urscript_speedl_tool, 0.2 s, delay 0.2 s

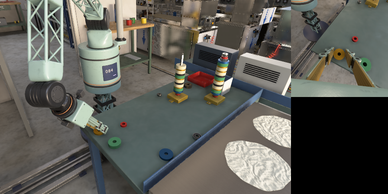R -209 579 677, 27 82 51, 88 0 -47, 52. Camera 609, 1 52 85, 100 -2 0

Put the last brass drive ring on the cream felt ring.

speedl(in_tool([0.088, 0.015, -0.074, 0.00, 0.00, 0.00]), a=5)
rq_move(192)
